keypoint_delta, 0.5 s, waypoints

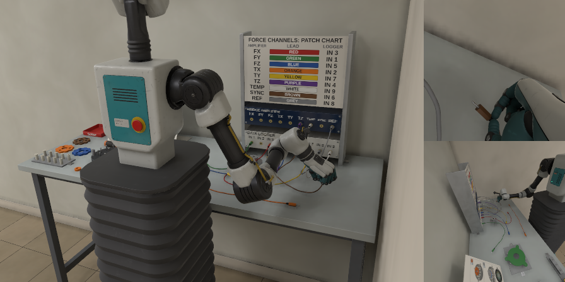R 392 695 1290, 12 97 22, 87 0 -50, 0, tips 17 37 106, 19 52 108, 7 45 65, -10 42 58, -21 41 53. Base. Camera 736, -2 36 93, 100 5 0

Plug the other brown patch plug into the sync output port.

R499543492501499501501499501t500504498i501496497m500500500r500500500l500500500 B500500500
